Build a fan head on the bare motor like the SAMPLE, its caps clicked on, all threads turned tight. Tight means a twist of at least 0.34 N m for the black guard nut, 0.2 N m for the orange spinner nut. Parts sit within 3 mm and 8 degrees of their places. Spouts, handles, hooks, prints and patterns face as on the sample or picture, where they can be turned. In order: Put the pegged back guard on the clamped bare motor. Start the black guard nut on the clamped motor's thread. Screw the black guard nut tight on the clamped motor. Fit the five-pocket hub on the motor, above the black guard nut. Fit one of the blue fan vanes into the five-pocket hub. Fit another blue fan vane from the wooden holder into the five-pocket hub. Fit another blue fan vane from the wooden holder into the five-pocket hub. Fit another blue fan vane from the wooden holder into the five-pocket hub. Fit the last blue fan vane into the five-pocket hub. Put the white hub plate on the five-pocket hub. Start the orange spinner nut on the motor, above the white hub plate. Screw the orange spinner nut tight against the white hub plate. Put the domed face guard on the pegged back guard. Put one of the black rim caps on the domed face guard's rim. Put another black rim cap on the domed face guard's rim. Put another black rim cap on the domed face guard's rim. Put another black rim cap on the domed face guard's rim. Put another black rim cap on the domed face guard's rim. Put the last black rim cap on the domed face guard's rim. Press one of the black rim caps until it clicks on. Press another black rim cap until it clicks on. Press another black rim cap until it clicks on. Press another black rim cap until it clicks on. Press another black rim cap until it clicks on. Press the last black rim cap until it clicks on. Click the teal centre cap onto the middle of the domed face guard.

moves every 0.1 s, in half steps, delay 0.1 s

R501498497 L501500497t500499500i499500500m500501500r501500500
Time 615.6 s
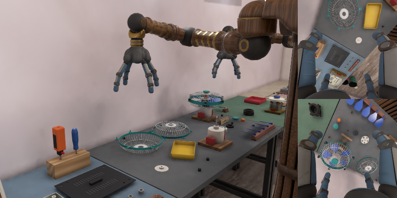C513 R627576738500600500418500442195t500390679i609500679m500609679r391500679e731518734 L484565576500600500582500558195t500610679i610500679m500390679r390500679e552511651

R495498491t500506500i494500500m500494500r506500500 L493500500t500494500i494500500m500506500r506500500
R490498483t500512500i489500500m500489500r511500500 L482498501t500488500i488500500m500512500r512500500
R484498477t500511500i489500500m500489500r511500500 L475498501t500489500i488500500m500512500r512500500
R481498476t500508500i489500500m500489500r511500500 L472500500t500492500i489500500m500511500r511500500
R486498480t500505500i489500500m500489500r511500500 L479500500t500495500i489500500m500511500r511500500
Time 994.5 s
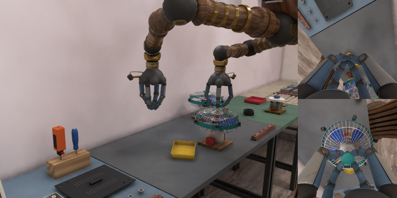C513 R594603640500600501475501403039t500472678i530500678m500530679r471500678e660531720 L501590580501600499408501539007t500512680i510500679m500486681r489500679e523484485

hold
R503500501
R503510501
R503522501i472500484r526501486
R503526501
R503524501
R503520501
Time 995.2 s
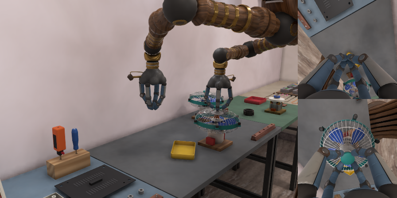C513 R593607640500600501475501403039t500472678i530500678m500530679r471500678e660533719 L501590580501600499408501539007t500512680i510500679m500486681r489500679e523484485

R503516501
R503510501
hold
hold
R505510501t500527484i462501475m501460474r537500476
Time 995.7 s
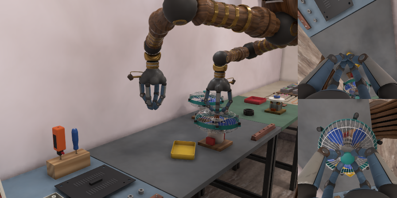C513 R593610640500600501475501403039t500472678i530500678m500530678r471500678e661535719 L502590580500600499408501539007t500512680i510500679m500486681r489500679e523484485

R505520501t500529483i460501473m501457471r540500474
R507528500i459501473r540500474
R508536502t500530482i460500474m500458472r541500472
hold
hold
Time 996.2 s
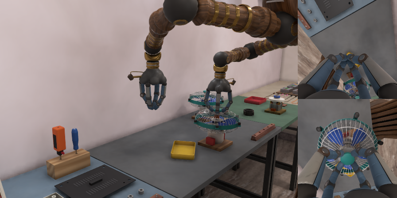C513 R594611640499600501475500403038t500472678i529500677m500530678r472500677e662535719 L502590580500600499408501539007t500512680i510500679m500486681r489500679e523484485

R507536500
hold
R508536502
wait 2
R507528500
R505518501
R504508500
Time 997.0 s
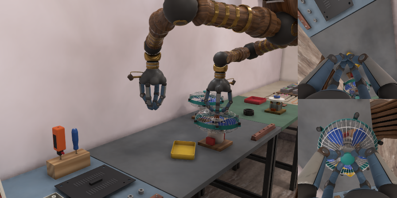C513 R593611640499600501475500403038t500472678i529500677m500530678r472500677e662535719 L502590580500600499408501539007t500512680i510500679m500486681r489500679e523484485

R503502501e495494499
R504500500
hold
hold
hold
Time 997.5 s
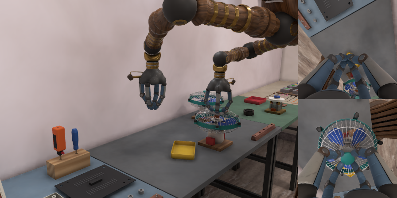C513 R593611640500600501475501403038t500472678i529500677m500530678r472500677e661534719 L501590580501600499408501539007t500512680i510500679m500486681r489500679e523484485

Rt500523488i468500482m500467481r532500481 Lt500500499i502500500m500501498r498500500
Rt500508496i488500495m500488495r512500495 Lt500506499i508500500m500496498r492500500
Rt500499500i501500500m500501500r500501500 Lt500513500i513500500m500490498r487500500
Rr499500500 Lt500515499i517500500m500485499r483500500
R503502501t500499499i501500499m500501499r499500499 Lt500516499i518500500m500482500r482500500
Rt500498499i502500499m500501499r499500499
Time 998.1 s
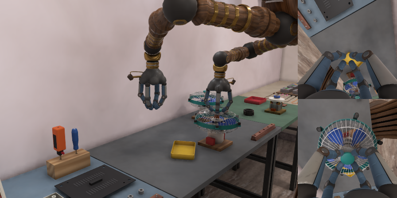C513 R594610640500600501475501403042t500470679i531500678m500532678r469500678e661534719 L502590580501600499408501539027t500524679i522500679m500478678r478500678e523484485

Rt500495500i505500500m500504500r496500500
Rt500494501i506500501m500506501r494500501
Rm500505501
Ri501500502m500502501
Ri500500501
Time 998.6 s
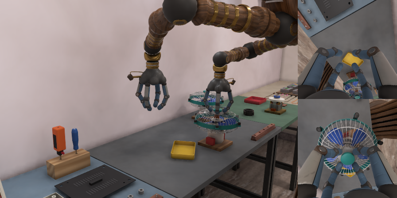C513 R593611640500600501475501403055t500463679i537500678m500538679r463500678e661534719 L501590580501600499408501539050t500535678i534500679m500465679r465500679e523484485

R504494500
R504488500
R503480501
R505472504
R523458524
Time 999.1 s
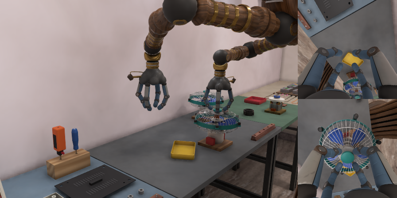C513 R594607640500600501475501403055t500463679i537500679m500537679r463500679e661533719 L501590580501600499408501539050t500535678i534500679m500465679r465500679e523484485

R545448550
R566450573e591460544
R577458584
R580464590
R580466590
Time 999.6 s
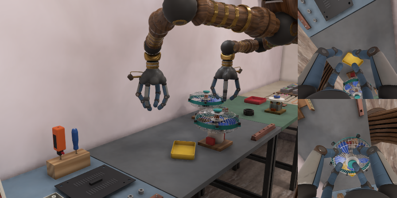C513 R608595657499600500475500403055t500463679i537500679m500537679r463500679e680525728 L502590580501600499408501539050t500535678i534500679m500465679r465500679e523484485

R577470584
R570474575e613462510
R551480556e581470504
R532486535
R515494517
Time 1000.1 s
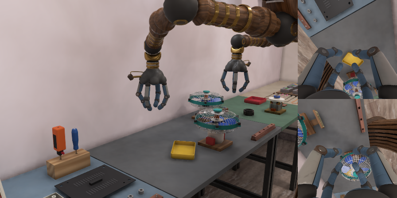C513 R626588676500600500475500403055t500463679i537500679m500537679r463500679e713517732 L502590580500600499408501539050t500535678i534500679m500465679r465500679e523484484

hold
hold
hold
hold
hold
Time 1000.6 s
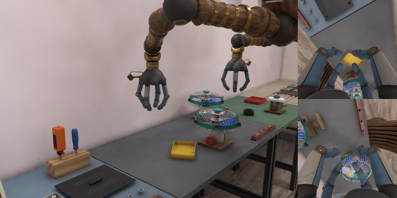C513 R627588677500600501475501403055t500463679i537500679m500537679r463500679e715516732 L502590580501600499408501539050t500535678i534500679m500465679r465500679e523484485

hold
hold
hold
hold
hold
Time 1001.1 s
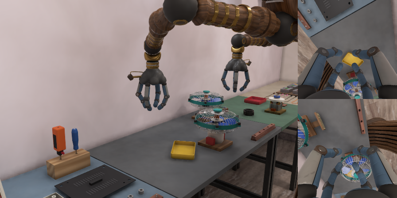C513 R627588677500600501475501403055t500463679i537500679m500537679r463500679e715516732 L502590580500600499408501539050t500535678i534500679m500465679r465500679e523484485

hold
hold
hold
hold
hold
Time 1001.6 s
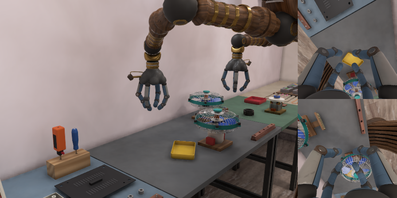C513 R627588677500600501475501403055t500463679i537500679m500537679r463500679e715516732 L502590580500600499408501539050t500535678i534500679m500465679r465500679e523484485

done
